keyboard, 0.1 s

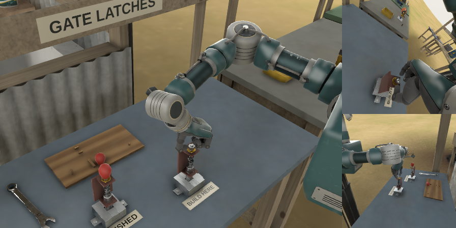R 93 678 717, 1 100 0, 87 -1 50, 18, tips 17 24 106, 17 70 108, 6 43 74, -10 40 66, -22 39 59. Base. Camera 837, 3 61 79, 100 -5 0

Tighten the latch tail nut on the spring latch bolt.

> f2 x7
